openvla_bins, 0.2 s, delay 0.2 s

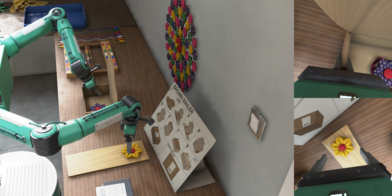R -73 198 1531, -2 80 60, -10 60 -79, 110. L -274 -30 1925, 44 64 63, 25 59 -77, 9. Base. Camera 1963, 3 -80 -60

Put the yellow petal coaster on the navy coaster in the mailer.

128 149 144 128 128 128 255 128 128 128 128 128 128 18 128 128 128
